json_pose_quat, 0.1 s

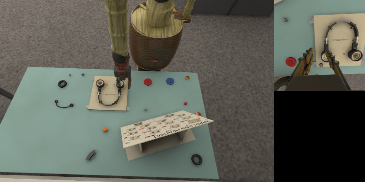R 384 -201 83, 0 0 -100, 0 -100 0, 47. Base. Camera 851 -122 887, -47 1 -88, -3 100 2
{"arm": {"position": [0.384, -0.201, 0.083], "rotation": [0.001, 1.000, 0.001, -0.001], "gripper": 0.047}, "base": [0.000, 0.000, 0.000]}

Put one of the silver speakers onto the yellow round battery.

{"arm": {"position": [0.397, -0.144, 0.083], "rotation": [-0.001, 1.000, 0.001, -0.001]}}
